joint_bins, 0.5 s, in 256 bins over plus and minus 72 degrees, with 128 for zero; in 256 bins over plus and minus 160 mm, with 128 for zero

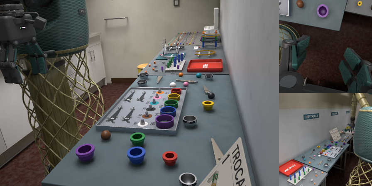R joints 148 22 -48 119 25 -27 -70, 427 -670 291, 0 0 -100, -6 -100 0, 78. Torso joints 820. Base. Camera 919 -1125 431, -34 87 -35, 94 33 -9

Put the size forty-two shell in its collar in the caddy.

104 123 139 108 148 119 160 143 128 128 128 128
